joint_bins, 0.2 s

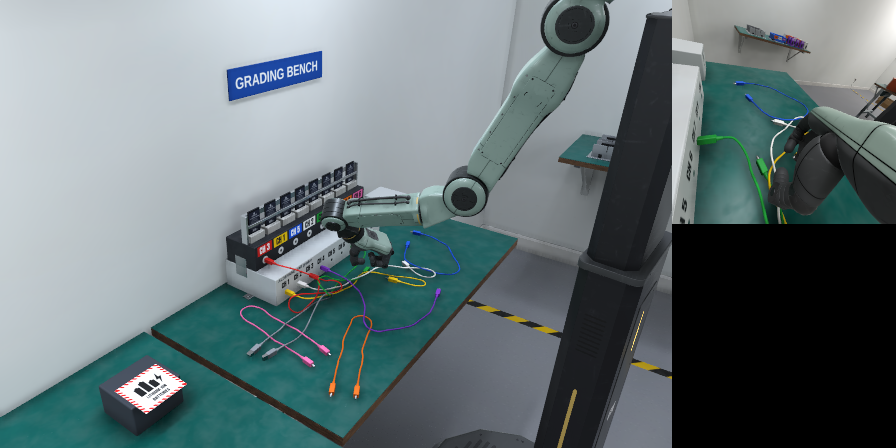R joints -22 17 60 -32 -102 154, 519 27 47, 23 -18 -96, -59 -80 1, 16, tips 23 32 129, 23 81 131, 8 52 89, -13 49 80. Torso joints 838. Base. Camera -301 1133 860, 58 -68 -45, -75 -66 2

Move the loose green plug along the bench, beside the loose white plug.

128 129 126 128 129 130 34 128 128 128 128 128 128 128 128 128 128 128 128 128 128 128 128
